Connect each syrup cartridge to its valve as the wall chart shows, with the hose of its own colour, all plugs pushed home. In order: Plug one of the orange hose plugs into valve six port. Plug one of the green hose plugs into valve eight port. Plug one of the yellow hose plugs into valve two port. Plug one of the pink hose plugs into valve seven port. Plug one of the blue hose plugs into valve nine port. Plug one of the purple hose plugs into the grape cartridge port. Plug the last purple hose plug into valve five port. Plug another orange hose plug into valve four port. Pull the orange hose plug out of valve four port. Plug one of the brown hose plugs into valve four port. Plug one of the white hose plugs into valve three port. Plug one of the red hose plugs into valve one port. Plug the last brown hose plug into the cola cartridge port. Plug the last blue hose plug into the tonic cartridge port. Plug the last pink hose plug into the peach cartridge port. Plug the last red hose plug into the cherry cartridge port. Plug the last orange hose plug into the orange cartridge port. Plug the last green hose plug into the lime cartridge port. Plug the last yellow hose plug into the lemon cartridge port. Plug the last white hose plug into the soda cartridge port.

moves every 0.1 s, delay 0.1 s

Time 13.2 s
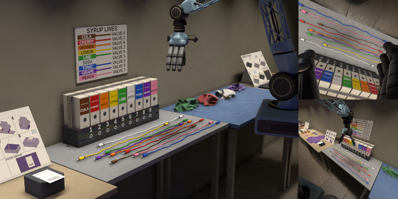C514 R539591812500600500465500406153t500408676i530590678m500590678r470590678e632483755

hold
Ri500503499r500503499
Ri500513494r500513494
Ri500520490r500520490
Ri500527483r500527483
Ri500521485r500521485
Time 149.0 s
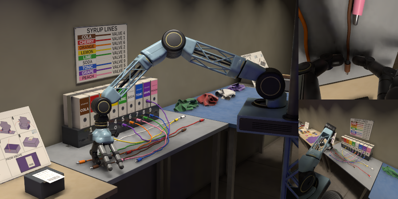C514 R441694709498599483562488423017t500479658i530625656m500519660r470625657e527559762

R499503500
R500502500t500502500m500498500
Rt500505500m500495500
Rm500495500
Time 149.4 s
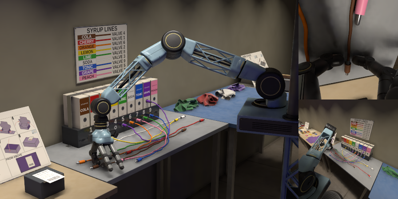C514 R441695709499599483564488424015t500480658i530625656m500518660r470625657e527560762

Rt500504500m500494500
Rt500504500m500494500
Rm500494500
Rt500504500m500494500
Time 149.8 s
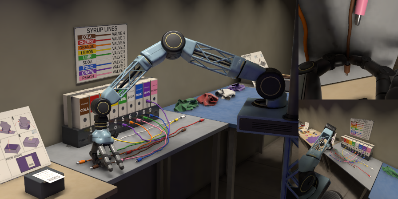C514 R441695709499599483564488424003t500485658i530625656m500511661r470625657e527560762

R500501500t500504499m500494499
R500502500t500502499m500498499
Rt500503498i500498502m500495497r500499501
Rt500504498i500493506m500493496r500495504
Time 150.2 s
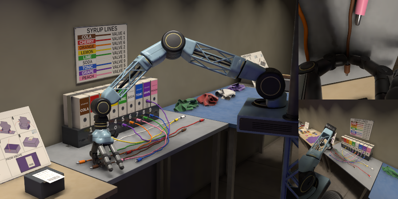C514 R441695709499599483564488424001t500485659i530625656m500510661r470625657e527560762

Rt500504498i500493506r500492507
Ri500492506r500493506
Ri500492506r500492506
Ri500492506r500493505
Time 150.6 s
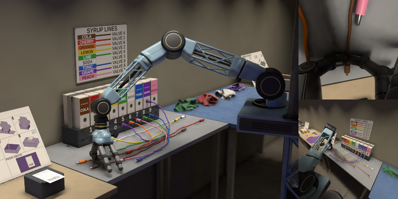C514 R441695709499599483564488424000t500486658i530617663m500509661r470618663e527560762

R500498500t500504498i500492505m500492496r500496503
R501487500i500494504r500496502
R501474501i500498501m500493497r500499501
R502458504500502500500i500501499r500500499
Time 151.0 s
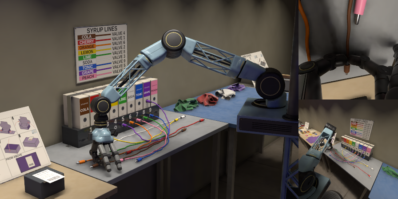C514 R441692709499599483564488424000t500486658i530608669m500509661r470610668e527559762

R503448509500505500500i500501499r500499500
R505444516499508500500m500493496r500500499
R507445521499511499500i500501500r500499500
R508448525499513498500i500502499r500501500
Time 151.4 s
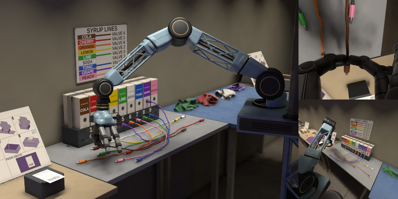C514 R442670714496598482557488419000t500486658i530609669m500509661r470610668e534545765

R510452528499515498500i500502499r500502499
R513462537499517499500i500503498r500502499
R516473546499518499500r500502498
R517486552499519499500i500503498r500502498
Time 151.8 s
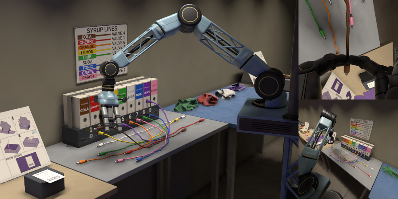C514 R447652728493598482537486408000t500486658i530612667m500509661r470612667e546529771

R518495554499519499500
R519500555499519499500r500502499
R519500555499519499500i500501499
R519500555499519499500
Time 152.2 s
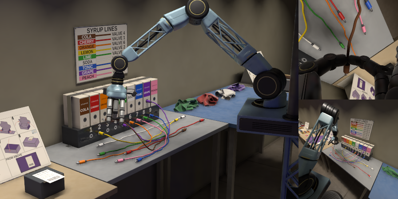C514 R455650751489598483509484402000t500486658i530614666m500509661r470614665e557520779

R519500555499519499500
R519500555499519499500
R519500555499519500500
R519500555499519500500
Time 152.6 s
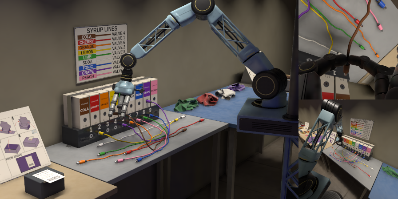C514 R463650774485598485481482403000t500486658i530614665m500509661r470615665e566515786

R518502554499519500500
R517512550499518500500
R515524544500517501500
R512539533500515500500
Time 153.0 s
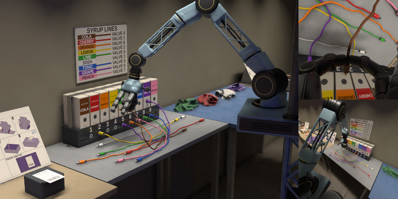C514 R471653796481597488455480413000t500486658i530614665m500509661r470615665e573513793

R507549520500512500500
R502556514500509500500
R499554513500507501500
R494542512500505501500
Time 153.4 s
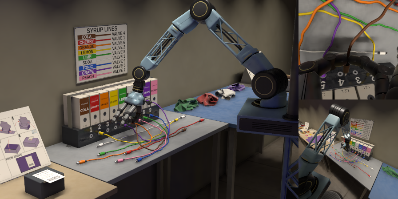C514 R473674805479597490441480422000t500486658i530614665m500509661r470615665e567521798

R491528511
R492514506501501500500
hold
hold
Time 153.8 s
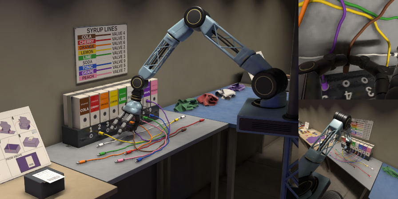C514 R470685809478597491438480424000t500486658i530614665m500509661r470615665e561531802

Ri500499501r500499501
R500500500500500501500i500497502r500497502
Ri500496503r500495503
R497499503500498500500i500496503
